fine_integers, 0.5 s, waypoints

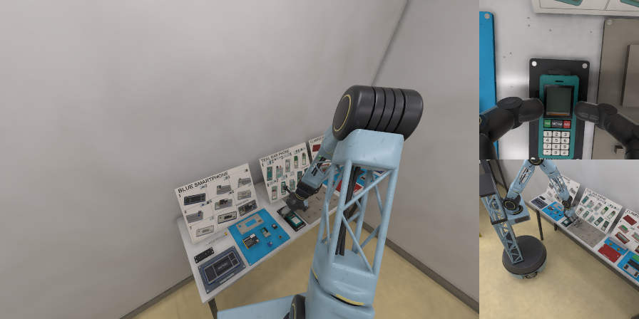R 573 -195 847, 19 8 -98, 36 -93 0, 35, tips 0 -30 158, 30 124 158, 0 28 160, -30 123 158. Base. Camera 27 189 1635, 82 -13 -56, -16 -99 0
57334,-19543,84717,-30312,-5711,-3115,3506,0,-3044,15796,3034,12362,15761,0,2793,16018,-3034,12346,15819,0,0,0

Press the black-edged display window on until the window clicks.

57648,-19340,84910,-30827,-5789,-401,2127,0,-2569,15753,3034,12376,15746,0,1983,15926,-3034,12455,15710,16,-1,2
